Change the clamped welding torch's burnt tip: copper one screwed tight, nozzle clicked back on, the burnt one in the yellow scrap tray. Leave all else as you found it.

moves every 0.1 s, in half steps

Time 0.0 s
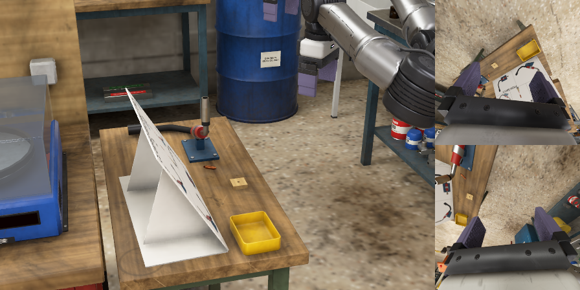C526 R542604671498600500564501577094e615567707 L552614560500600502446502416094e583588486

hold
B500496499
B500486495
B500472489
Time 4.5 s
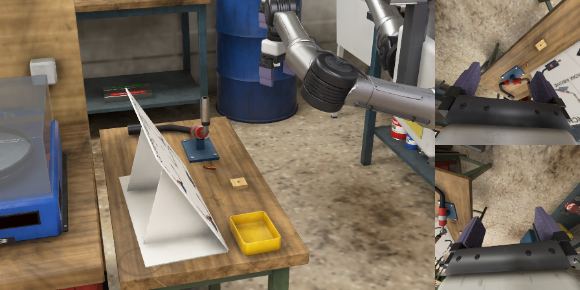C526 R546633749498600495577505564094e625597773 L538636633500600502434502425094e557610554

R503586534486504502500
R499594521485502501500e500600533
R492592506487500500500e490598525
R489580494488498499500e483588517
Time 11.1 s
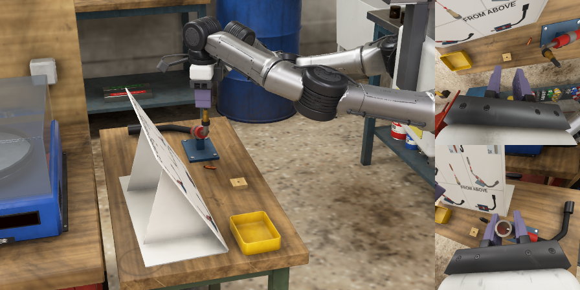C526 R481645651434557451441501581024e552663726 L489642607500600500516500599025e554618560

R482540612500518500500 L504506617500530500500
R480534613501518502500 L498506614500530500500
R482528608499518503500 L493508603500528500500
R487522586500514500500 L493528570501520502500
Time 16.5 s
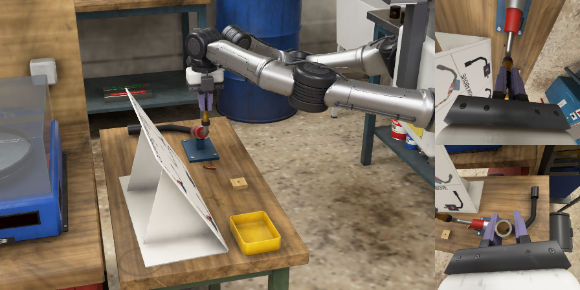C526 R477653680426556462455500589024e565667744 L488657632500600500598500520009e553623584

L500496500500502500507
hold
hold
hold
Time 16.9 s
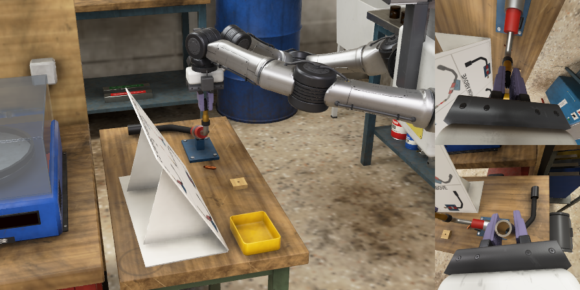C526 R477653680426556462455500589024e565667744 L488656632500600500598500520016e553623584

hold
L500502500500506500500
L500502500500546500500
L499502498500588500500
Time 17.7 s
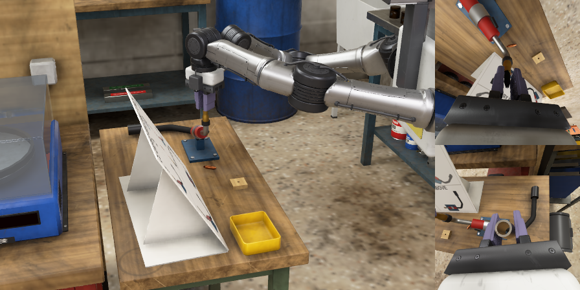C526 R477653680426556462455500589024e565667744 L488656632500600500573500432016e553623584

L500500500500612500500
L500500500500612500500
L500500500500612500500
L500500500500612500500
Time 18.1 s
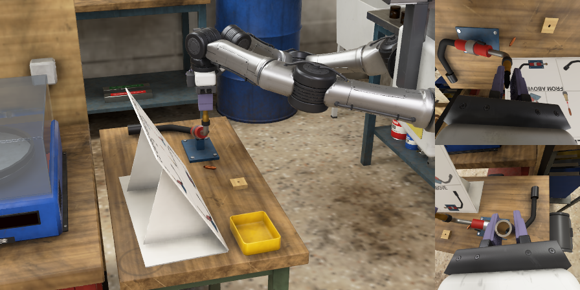C526 R477653680426556462455500589024e565667744 L488656632500600500498500400016e553623584

L498502501500612500500
L498500501500612500500
L500500500501612502500
L500500500501612502500
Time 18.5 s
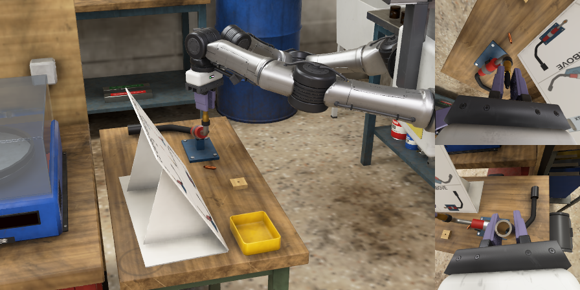C526 R477653680426556463455500589024e565667744 L488656632500600500425500434016e552623584

L499500498500612500500
L500500500500612500500
L501500502500612500500
L500500500500612500500
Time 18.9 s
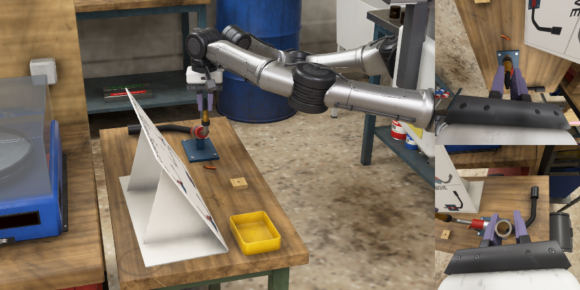C526 R477653680426556463455500589024e565667744 L488657632500600500401500511016e552624583

L500500500500612500500
L500500500500612500500
L500502500500612500500
L500502500500612500500
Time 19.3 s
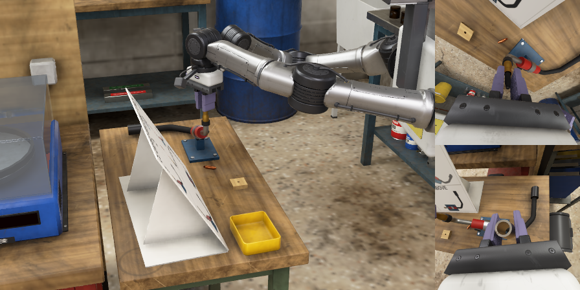C526 R477653680426556462455500589024e565667744 L488657632500600500442500581016e552624583

L500500500500612500500
L500500500500604500500
L500500500500566500500
hold
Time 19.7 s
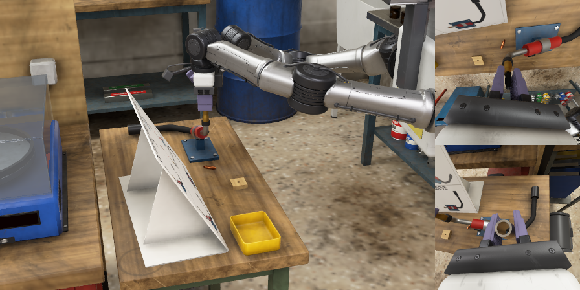C526 R477653680426556462455500589024e565667744 L488657632500600500507500600016e552624583

hold
L498500501500500500485
hold
hold
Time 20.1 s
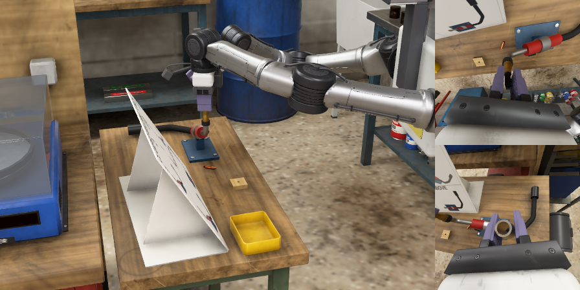C526 R477653680426556463455500589024e565667744 L488657632500600500509500600013e552624584

hold
hold
hold
L499498498500492500500
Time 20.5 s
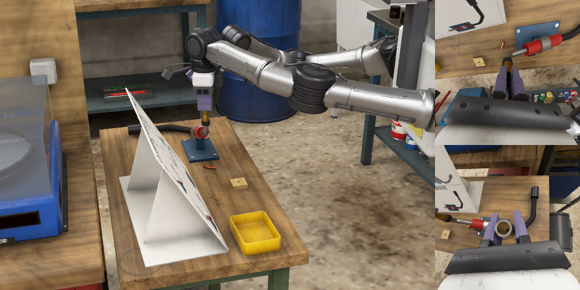C526 R477653680426556463455500589024e565667744 L488657632500600500509500600009e552624584

L499498498500454500500
L500498500500412500500
L500496500500392500500
L500496500500388500500
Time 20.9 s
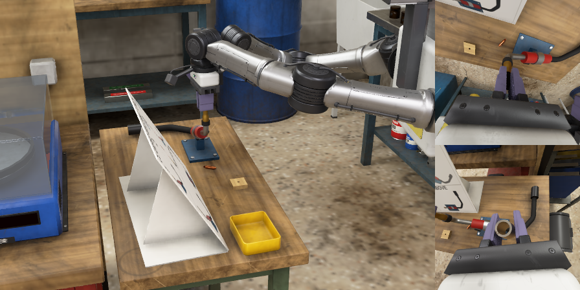C526 R477653680426556462455500589024e565667744 L488657632500600500457500590009e552624584

L500494500500388500500
L500494500500388500500
L500494500500388500500
L500494500500388500500
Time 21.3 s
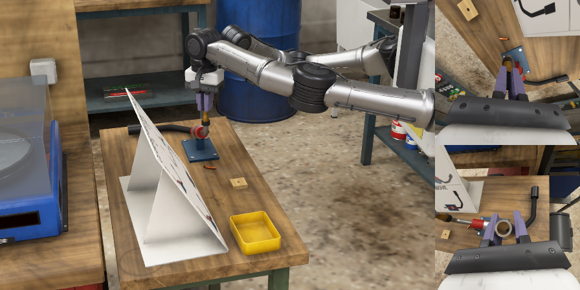C526 R477653680426556462455500589024e565667744 L488657632500600500404500528009e553623584

L500494500500388500500
L500494500500388500500
L500494500500388500500e500504500
L500494500500388500500
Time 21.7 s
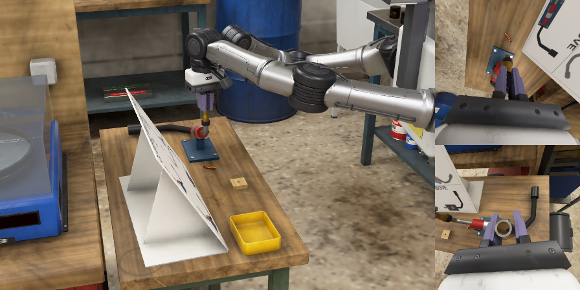C526 R477653680426556463455500589024e565667744 L488657632500600500415500448009e552624584

L500494500500388500500
L500494500500388500500
L499494498500388500500
L499494498500388500500
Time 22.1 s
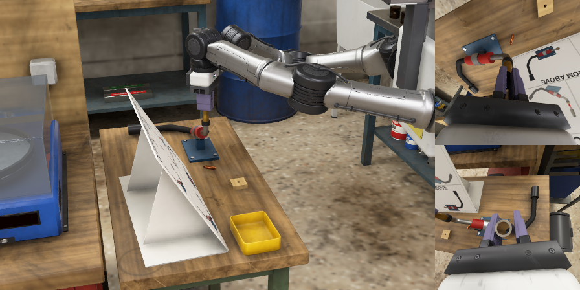C526 R477653680426556463455500589024e565667744 L488657632500600500481500402009e552624584

L499494498500388500500
L499494498500388500500
L499494498500386500500
L499494498500386500500
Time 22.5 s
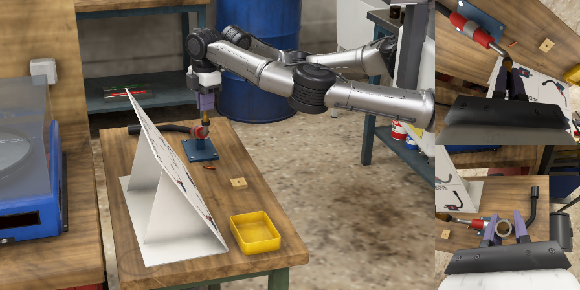C526 R477653680426556463455500589024e565667744 L488657632500600500560500420009e552624584

L499494498500388500500
L499494498500388500500
L499494498500388500500
L499494498500396500500
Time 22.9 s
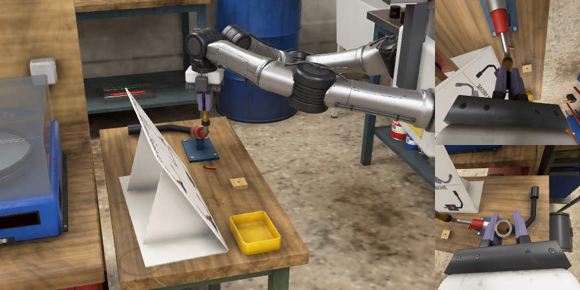C526 R477653680426556463455500589024e565667744 L488657632500600500600500491009e552623584

L499494498500434500500
L499494498500476500500
hold
hold
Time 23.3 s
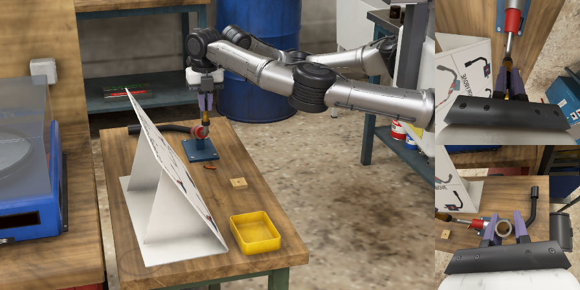C526 R477653680426556463455500589024e565667744 L488657632500600500598500520009e553623584

L499494498500500500510
L499494498500500500507
hold
hold
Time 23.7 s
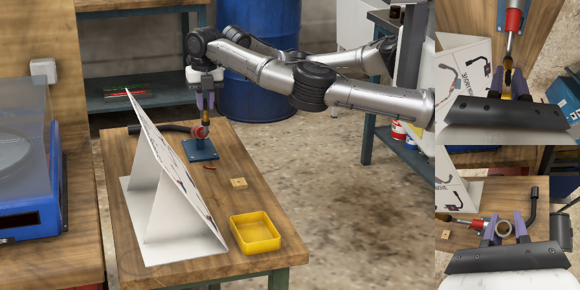C526 R477653680426556462455500589024e565667744 L488655632500600500598500520019e553623584

L500504500500508500500
L503504501500546500500
L500502500500588500500
L500500500500610500500
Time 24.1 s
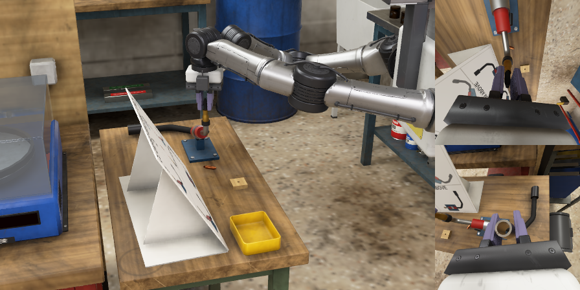C526 R477653680426556462455500589024e565667744 L488656632500600500597500477016e553623584

L500500500500612500500
L500500500500612500500
L500500500500612500500
L500500500500612500500
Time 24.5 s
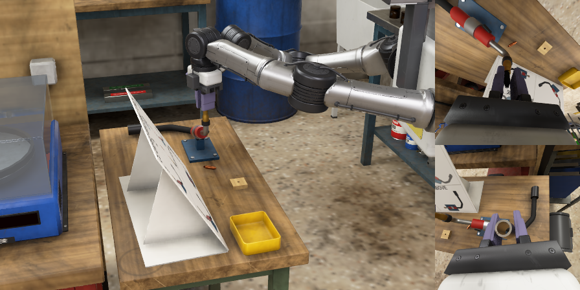C526 R477653680426556463455500589024e565667744 L488656632500600500548500412016e553623584

L500500500500612500500
L498500501500612500500
L498500501500612500500
L500500500500612500500
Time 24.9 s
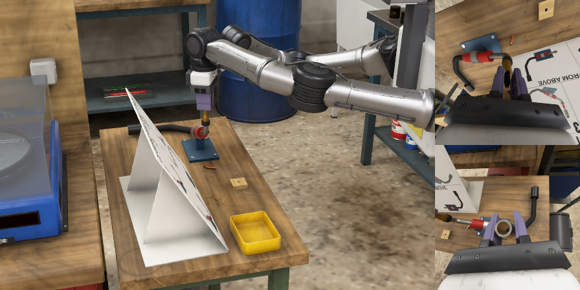C526 R477653680426556463455500589024e565667744 L488656632500600500468500405016e553623584

L500500500500612500500
L500502500501612502500
L500502500501612502500
L500500500500612500500
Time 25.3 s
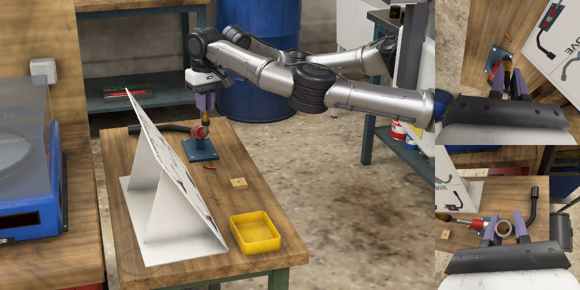C526 R477653680426556462455500589024e565667744 L488656632500600500408500460016e552624583

L500498500500612500500
L500500500500612500500
L500500500500612500500
L500500500500612500500
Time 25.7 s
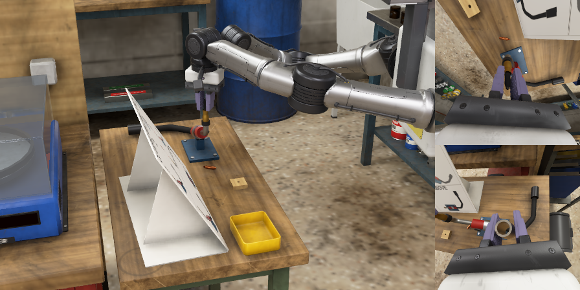C526 R477653680426556462455500589024e565667744 L488656632500600500409500541016e552624584

L500500500500612500500
L500500500500612500500
L500500500500612500500
L500500500500612500500
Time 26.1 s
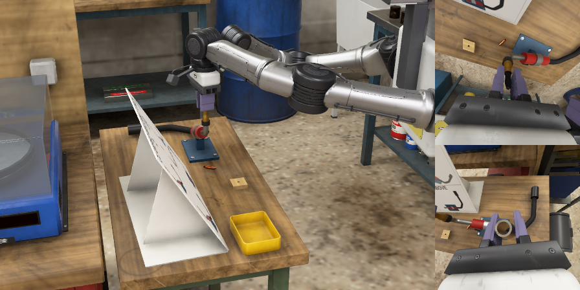C526 R477653680426556462455500589024e565667744 L488656632500600500470500595016e552624583

L500502500500604500500
L500500500500566500500
hold
hold
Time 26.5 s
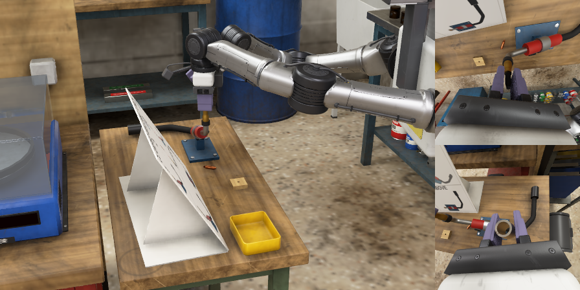C526 R477653680426556462455500589024e565667744 L488656632500600500509500600016e552624583

L498500501500500500485
hold
hold
hold
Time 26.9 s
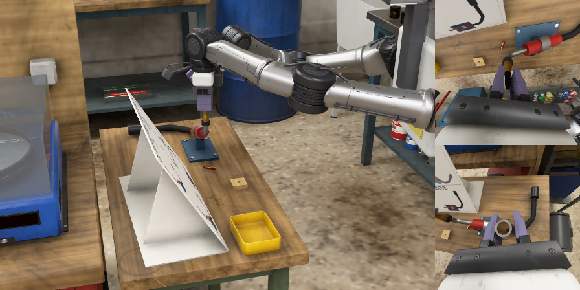C526 R477653680426556463455500589024e565667744 L488657632500600500509500600011e552624584

hold
hold
L500500500500492500500
L500500500500454500500
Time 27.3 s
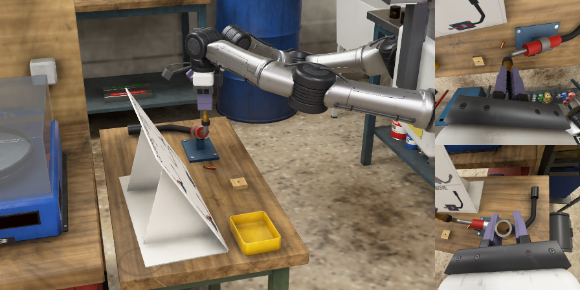C526 R477653680426556463455500589024e565667744 L488657632500600500503500600009e552624584

L500498500500412500500
L499498498500392500500
L500496500500388500500
L500496500500388500500
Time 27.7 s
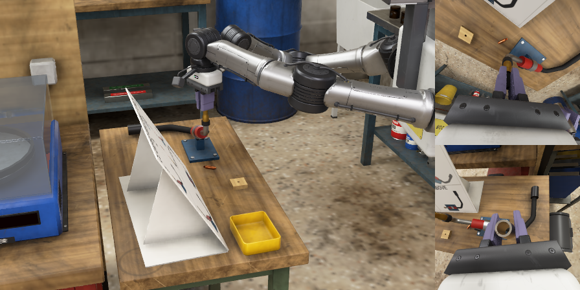C526 R477653680426556463455500589024e565667744 L488656632500600500431500572009e553624584

L500496500500388500500
L500496500500388500500
L500496500500388500500
L500496500500388500500
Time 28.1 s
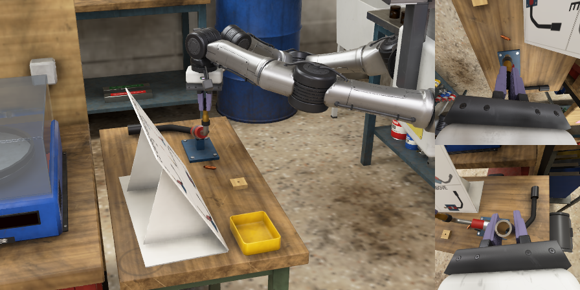C526 R477653680426556462455500589024e565667744 L488656632500600500400500497009e553623584

L500496500500388500500
L500496500500388500500
L500496500500388500500
L500496500500388500500
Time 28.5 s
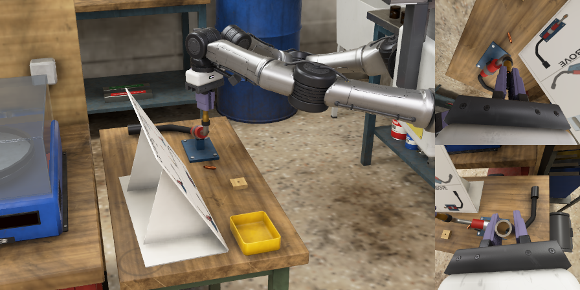C526 R477653680426556462455500589024e565667744 L488656632500600500435500424009e553623584

L499496498500388500500e498504501
L499496498500388500500
L499496498500388500500
L499496498500388500500
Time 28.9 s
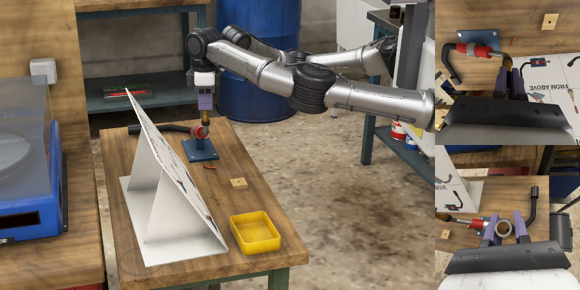C526 R477653680426556463455500589024e565667744 L488656632500600500512500401009e552624584

L499496498500388500500
L499496498500388500500
L499496498500388500500
L499496498500388500500
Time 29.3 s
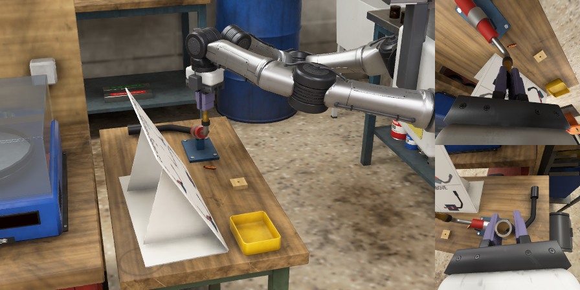C526 R477653680426556463455500589024e565667744 L488656632500600500582500442009e552624584

L499496498500388500500
L499496498500388500500
L499496498500394500500
L499496498500434500500
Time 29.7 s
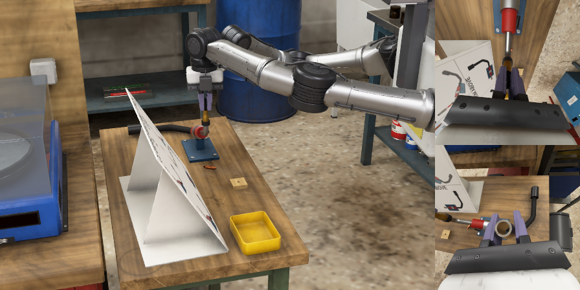C526 R477653680426556463455500589024e565667744 L488656632500600500599500516009e553623584

L499496498500476500500
hold
hold
L499496498500500500510
L499496498500500500508
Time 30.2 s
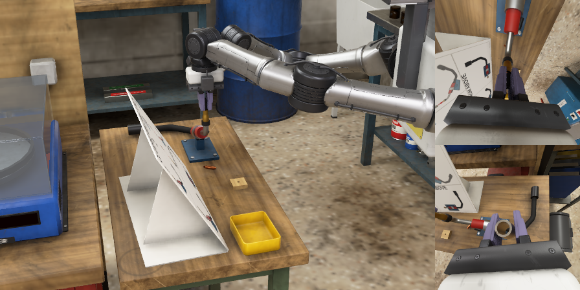C526 R477653680426556463455500589024e565667744 L488656632500600500598500521009e553623584

hold
hold
L500502500500510500500
L501502502500548500500
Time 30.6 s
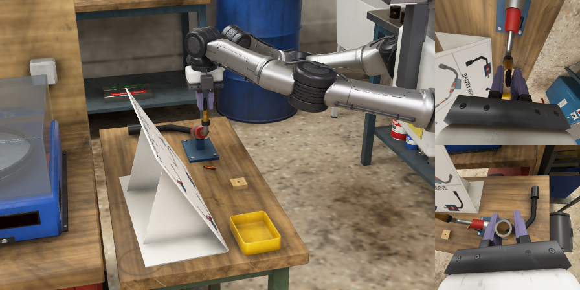C526 R477653680426556462455500589024e565667744 L488656632500600500598500518017e553623584

L500500500500588500500
L500500500500608500500
L500500500500612500500
L500502500500612500500
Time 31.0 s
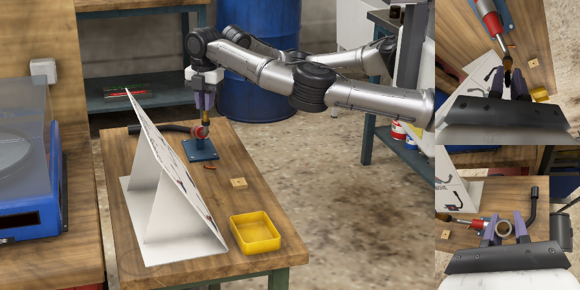C526 R477653680426556462455500589024e565667744 L488656632500600500585500448017e553623584

L500500500500612500500
L500500500500612500500
L500500500500612500500
L500500500500612500500
